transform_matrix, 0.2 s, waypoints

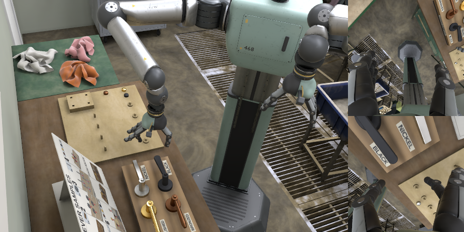R 387 -325 122, 2 -4 -100, 18 -98 4, 88, tips 0 -57 145, 23 99 133, 0 49 146, -23 98 134. L 394 116 428, 0 0 -100, 0 -100 0, 126, tips 0 76 145, 23 -74 147, 0 -74 147, -23 -74 147. Base. Camera 1307 -10 1160, -71 -18 -68, -31 95 6
right matrix: 0.983 0.180 0.025 0.387 0.180 -0.983 -0.036 -0.325 0.018 0.040 -0.999 0.122; gripper: 0.088; thumb: 0.000 -0.057 0.145; index: 0.023 0.099 0.133; middle: 0.000 0.049 0.146; ring: -0.023 0.098 0.134
left matrix: 1.000 0.000 -0.002 0.394 0.000 -1.000 0.001 0.116 -0.002 -0.001 -1.000 0.428; gripper: 0.126; thumb: 0.000 0.076 0.145; index: 0.023 -0.074 0.147; middle: 0.000 -0.074 0.147; ring: -0.023 -0.074 0.147
base: 0.000 0.000 0.000

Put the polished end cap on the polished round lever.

right matrix: 0.999 -0.033 0.007 0.344 -0.033 -0.999 -0.035 -0.359 0.009 0.034 -0.999 0.116; gripper: 0.069; thumb: 0.000 -0.048 0.145; index: 0.023 0.102 0.130; middle: 0.000 0.036 0.137; ring: -0.023 0.102 0.130
left matrix: 1.000 0.000 -0.003 0.394 0.000 -1.000 0.000 0.116 -0.003 0.000 -1.000 0.428
